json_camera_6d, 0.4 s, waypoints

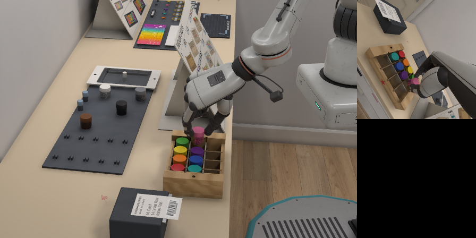R 55 28 1527, -16 68 72, -95 8 -29, 12, tips 22 44 177, 22 91 178, 9 64 89, -15 60 80, -31 59 72. Base. Camera 859, 2 -87 -49
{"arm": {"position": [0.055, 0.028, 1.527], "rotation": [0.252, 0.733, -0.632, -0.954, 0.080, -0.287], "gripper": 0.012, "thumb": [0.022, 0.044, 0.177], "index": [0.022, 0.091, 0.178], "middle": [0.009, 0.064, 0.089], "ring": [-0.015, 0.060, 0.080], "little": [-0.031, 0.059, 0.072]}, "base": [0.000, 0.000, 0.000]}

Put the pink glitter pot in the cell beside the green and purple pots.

{"arm": {"position": [0.055, 0.056, 1.543], "rotation": [0.251, 0.733, -0.632, -0.954, 0.079, -0.288], "gripper": 0.000, "thumb": [0.023, 0.047, 0.176], "index": [0.022, 0.087, 0.177], "middle": [0.009, 0.062, 0.094], "ring": [-0.014, 0.059, 0.084], "little": [-0.030, 0.058, 0.076]}, "base": [0.000, 0.000, 0.000]}
